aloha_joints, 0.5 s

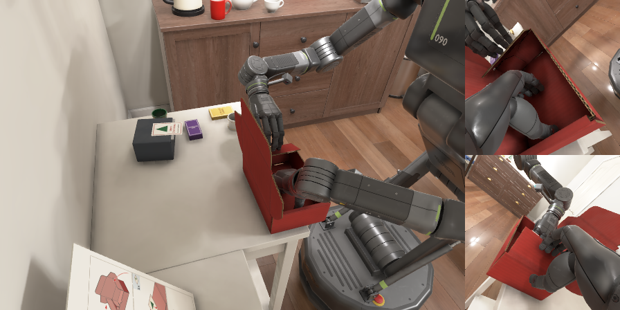R joints 27 28 -26 84 96 -73 -76, 447 -93 872, 7 48 -88, 0 88 48, 51, tips 15 14 124, 21 79 125, 4 81 126, -12 81 122, -27 83 109. L joints 44 26 -57 80 78 -65 -59, 455 58 797, 6 0 -100, 4 100 0, 73, tips 16 -3 124, 20 -90 125, 4 -91 125, -13 -93 122, -27 -91 109. Torso joints 342. Base. Camera 735 518 1444, -20 -71 -68, -96 27 0
[0.762, 0.456, -0.993, 1.392, 1.354, -1.128, -1.029, 0.76, 0.016, -0.003, 0.124, 0.020, -0.090, 0.125, 0.004, -0.091, 0.125, -0.013, -0.093, 0.122, -0.027, -0.091, 0.109, 0.478, 0.484, -0.450, 1.468, 1.680, -1.270, -1.327, 0.53, 0.015, 0.014, 0.124, 0.021, 0.079, 0.125, 0.004, 0.081, 0.126, -0.012, 0.081, 0.122, -0.027, 0.083, 0.109, 0.342, 0.000, 0.000, 0.000]

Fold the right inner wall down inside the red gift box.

[0.752, 0.453, -0.999, 1.375, 1.354, -1.123, -1.048, 0.77, 0.015, -0.002, 0.124, 0.021, -0.091, 0.125, 0.004, -0.091, 0.125, -0.013, -0.093, 0.122, -0.028, -0.094, 0.107, 0.585, 0.471, -0.660, 1.526, 1.334, -1.263, -1.081, 0.55, 0.015, 0.013, 0.125, 0.021, 0.082, 0.126, 0.004, 0.079, 0.125, -0.012, 0.080, 0.122, -0.028, 0.083, 0.109, 0.342, 0.000, 0.000, 0.000]
